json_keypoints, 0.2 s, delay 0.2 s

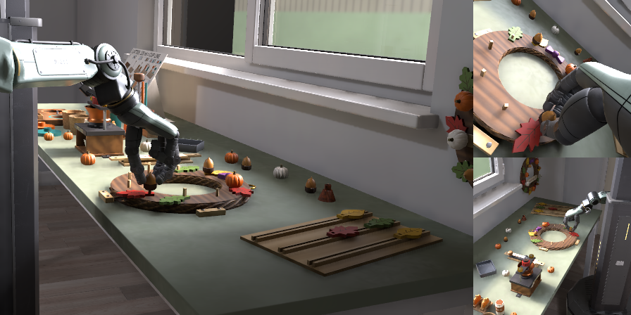R 55 304 65, 0 0 -100, 27 96 0, 16, tips 19 38 149, 30 73 150, 8 74 150, -14 52 68. Base. Camera 1035 -559 380, -64 74 -20, 75 66 5
{"arm": {"points": [55.3, 303.9, 185.4, 50.2, 286.8, 65.4, 59.9, 321.6, 65.4], "thumb": [19.3, 38.1, 148.7], "index": [30.4, 73.0, 149.8], "middle": [7.7, 73.7, 149.9], "ring": [-13.6, 51.7, 67.7]}, "base": [0.0, 0.0, 0.000]}

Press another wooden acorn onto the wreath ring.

{"arm": {"points": [55.3, 303.7, 175.2, 52.3, 294.1, 55.2, 57.8, 314.0, 55.2], "thumb": [22.3, 65.2, 138.5], "index": [28.6, 59.7, 144.7], "middle": [7.7, 60.7, 143.8], "ring": [-13.6, 50.7, 69.7]}, "base": [0.1, 0.0, 0.000]}
